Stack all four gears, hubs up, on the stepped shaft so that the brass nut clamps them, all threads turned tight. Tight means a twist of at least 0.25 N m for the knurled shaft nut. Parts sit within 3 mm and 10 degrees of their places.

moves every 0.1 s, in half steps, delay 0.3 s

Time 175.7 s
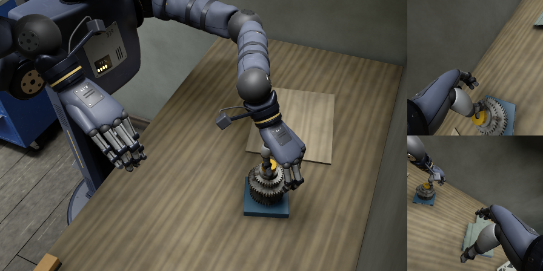C545 R453632379500600500580500440096t515488623i521606624m504606625r487607622l472604602e352586395 L532683396500600500438500579039t518476624i524421625m506422625r490460566l479460559e521646495

L531502534502488500500t493508500
L542504521500488500500t491503500
L545502504500488500500t492498499
L539502489500488500500t494494500
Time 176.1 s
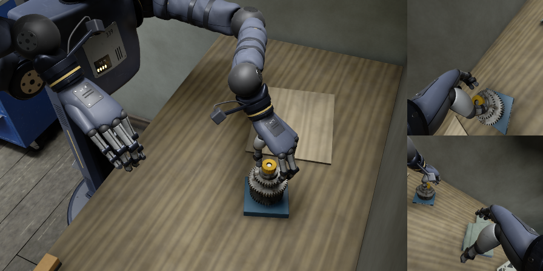C545 R452632379500600500580500440096t515488623i521606624m504606625r487607622l472604602e352586395 L531683403500600500432500573052t520488625i524421625m506422625r490460566l479460559e523647500

L526500474500488500500t497492500
L514500469500488500500t500491500
L497500468500488500500t504491500
L484500471500488500500t507493500
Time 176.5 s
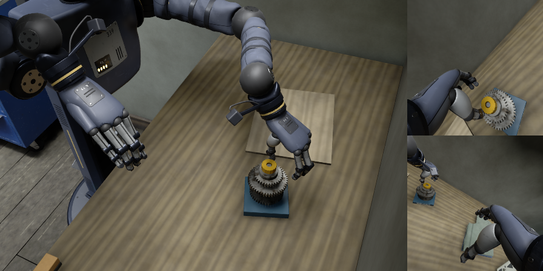C545 R453632379500600500580500440096t515488623i521606624m504606625r487607622l472604602e352586395 L539683403500600500425500566055t510492624i524421625m506422625r490460566l479460559e524647501

L470500480500488500500t509497500
L461500495500488498500t509502501e493494489
L463502513500488498500t508506501e502498502
L470502527500488500500t505510502e509500515
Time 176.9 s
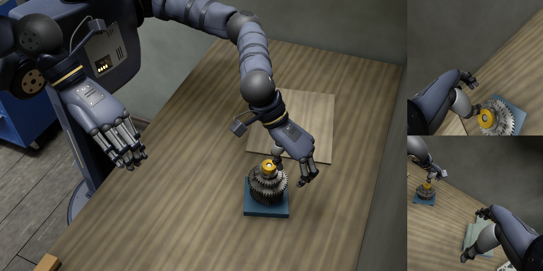C545 R453632379500600500580500440096t515488623i521606624m504606625r487607622l472604602e352586395 L539683397500600500420500560042t509478623i524421625m506422625r490460566l479460559e519646493

L485502537500488502500t500512502
L499502542500488500500t496512501
L517502539502488500500t494509500
L531502532502488500500t492504500
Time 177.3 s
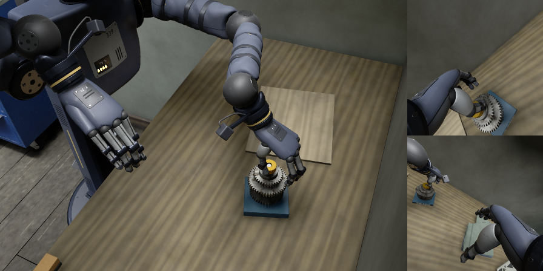C545 R452632379500600500580500440096t515488623i521606624m504606625r487607622l472604602e352586395 L532683399500600499415500553042t522479624i524421625m506422625r490460566l479460559e519645493

L542502519502488500500t491499500
L542502503500488500500t492494500
L537502485500488500500t495490500
L524500474500488500500t500489500
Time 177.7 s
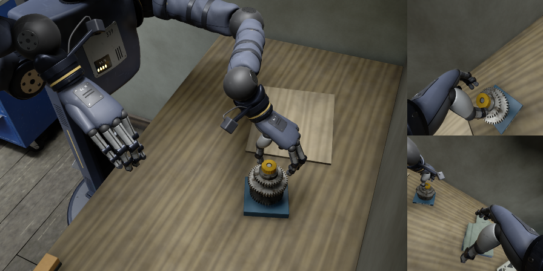C545 R452632379500600500580500440096t515488623i521606624m504606625r487607622l472604602e352586395 L535683406500600500411500545058t518495625i524421625m506422625r490460566l479460559e522646497

L507500467500488500500t503489500
L491500467500488500500t506492500
L476500474500488500500t508496500
L467500485500488498500t508501500
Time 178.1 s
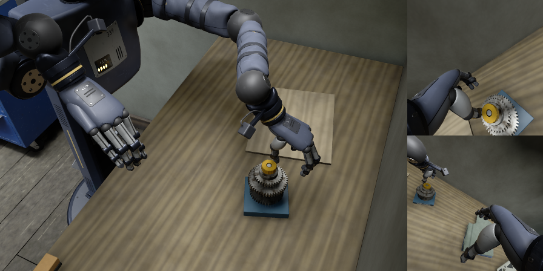C545 R453632379500600500580500440096t515488623i521606624m504606625r487607622l472604602e352585395 L542684404500600500407500537050t507487624i524421625m506422625r490460566l479460559e520645494

L462502501500488498500t507505501
L461502515500488500500t504509501
L472502530500488502500t500513502e511498513
L485502537500490500500t496514501
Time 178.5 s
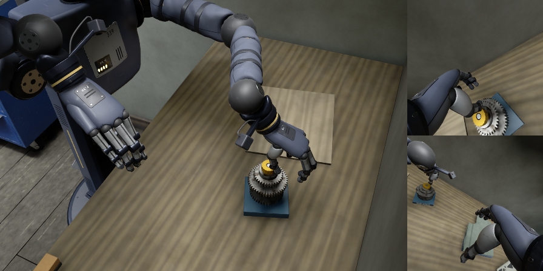C545 R453632379500600500580500440096t515488623i521606624m504606625r487607622l472604602e352585395 L539683399500600500404500530038t514474623i524421625m506422625r490460566l479460559e516645488

L496502528500494500500t493511501
L501502516t491506500
Lt492502500
L500500502502500500500t494498500
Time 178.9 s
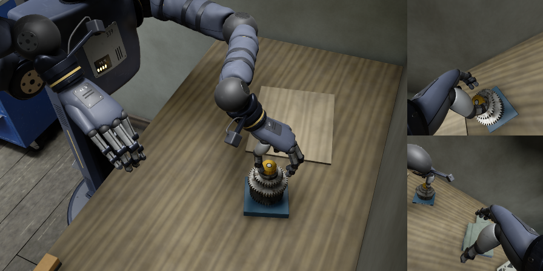C545 R452632379500600500580500439096t515488623i521606624m504606625r487607622l472604602e352585395 L532684404500600499402500521050t522487624i524421625m506422625r490460566l479460559e517645489

Lt496496500
Lt498495500
L502500502t499495500
L511500513500496500500t500494500
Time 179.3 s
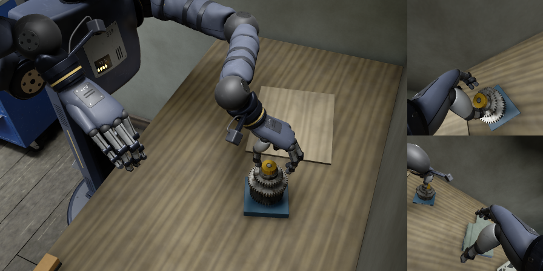C545 R453632379500600500580500440096t515488623i521606624m504606625r487607622l472604602e352585395 L532684405500600500402500520054t513491624i524421625m506422625r490460566l479460559e518645491

L522500524500490500500t500493499
L532500523500488500500t500492499
L541500513500488500500t500491499
L540500497500486500500t502490500
L531500481498488500500t504491500
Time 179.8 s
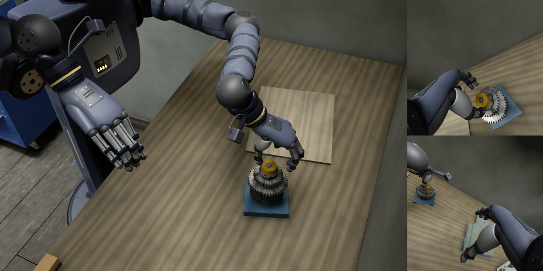C545 R452632379500600500580500440096t515488623i521606624m504606625r487607622l472604602e352585395 L534684408500600500402500517054t513490625i524421625m506422625r490460566l479460559e519645492

L515500469500492500500t505494500
L501502466t505497500
L483502469t503502500
L472502476t502505501
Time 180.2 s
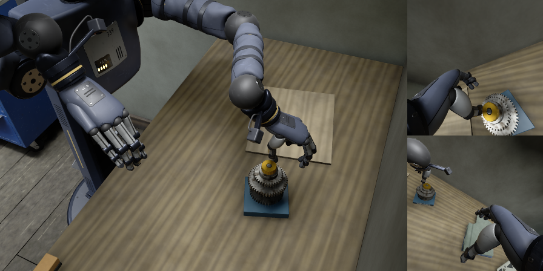C545 R453632379500600500580500440096t515488623i521606624m504606625r487607622l472604602e352585395 L541684409500600500400500509047t511484624i524421625m506422625r490460566l479460559e518645491

L465500491t501507501
L460500505t500510501
L466502523t497512501
L477502536500500500500t494513501
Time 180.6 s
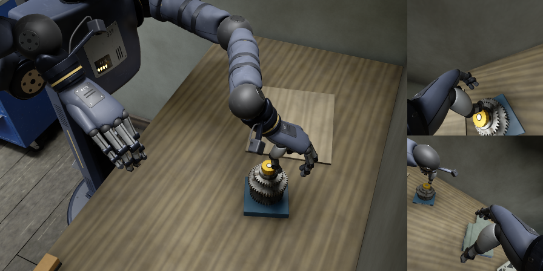C545 R453632379500600500580500440096t515488623i521606624m504606625r487607622l472604602e352585395 L540684401500600501400500507039t516476623i524421625m506422625r490460566l479460559e513644484

L497502542t491510501e527502534
L517500541t491504500
L531500530t492500499
L537502515t494495499
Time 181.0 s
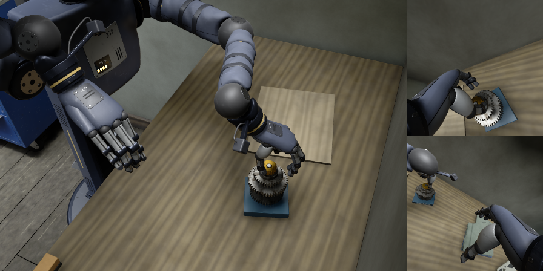C545 R452632379500600500580500440096t515488623i521606624m504606625r487607622l472604602e352585395 L533684404500600500400500507049t521486625i524421625m506422625r490460566l479460559e514646486

L540502497t497492500
L535500483t500490500
L522500472t505489500
L505500463t508491500
